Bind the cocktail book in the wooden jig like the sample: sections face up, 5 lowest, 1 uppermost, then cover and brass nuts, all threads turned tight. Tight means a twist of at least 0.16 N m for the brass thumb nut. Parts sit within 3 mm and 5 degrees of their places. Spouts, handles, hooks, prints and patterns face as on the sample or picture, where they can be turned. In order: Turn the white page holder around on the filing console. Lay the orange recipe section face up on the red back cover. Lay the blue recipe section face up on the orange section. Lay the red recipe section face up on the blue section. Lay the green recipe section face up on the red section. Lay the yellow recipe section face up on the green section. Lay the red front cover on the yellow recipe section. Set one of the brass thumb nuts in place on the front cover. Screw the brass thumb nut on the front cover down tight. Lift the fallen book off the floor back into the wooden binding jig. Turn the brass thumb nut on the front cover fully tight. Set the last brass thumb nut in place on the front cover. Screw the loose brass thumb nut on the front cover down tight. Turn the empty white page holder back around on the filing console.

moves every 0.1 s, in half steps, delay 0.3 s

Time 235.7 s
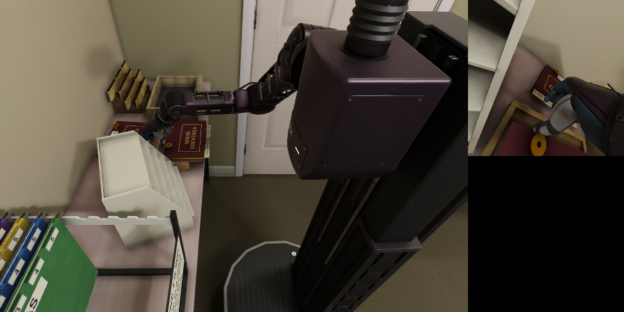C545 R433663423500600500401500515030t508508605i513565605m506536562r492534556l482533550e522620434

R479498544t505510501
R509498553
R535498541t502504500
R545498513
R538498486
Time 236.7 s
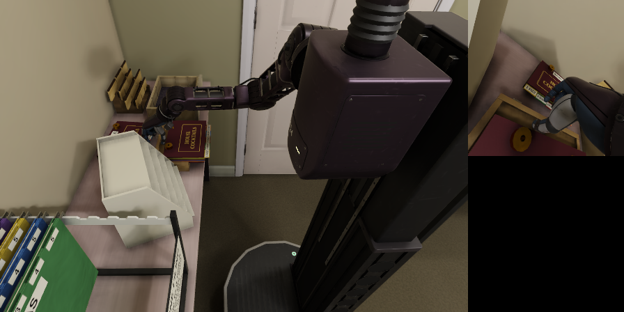C545 R433663429500600500401500515025t512513605i513565605m506536562r492534556l482533550e523618436

R492500473t503496500
R485500482
R486500488
R500500488t499500500
R520498485
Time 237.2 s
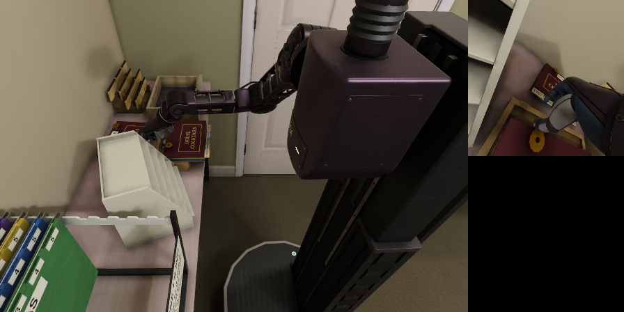C545 R434663424500600500401500515024t512514605i513565605m506536562r492534556l482533550e523620434

R535498502
R538498522
R527500526
hold
Rt493497500
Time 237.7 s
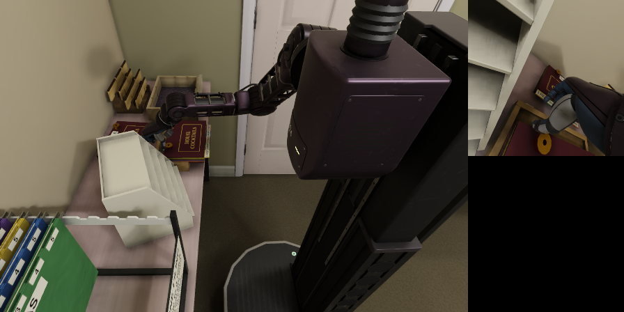C545 R435663422500600500401500515025t512513604i513565605m506536562r492534556l482533550e524621434

Rt490496500
Rt489495500
R501500504t487495500
R497496505t486495499
R495490505t485495499
R495478507t484495499
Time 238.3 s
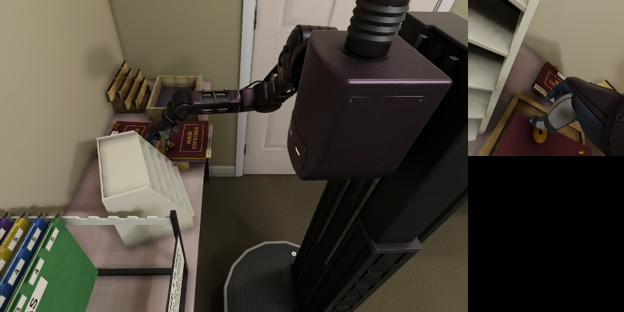C545 R438663424500600499401500516022t520516604i513565605m506536562r492534556l482533550e527620436

R499470506502490500500t484497499
R503466506502474500500t484498498
R517472507502462500500t484499498
R534480509500458500500t484500498
R548492510500468500500
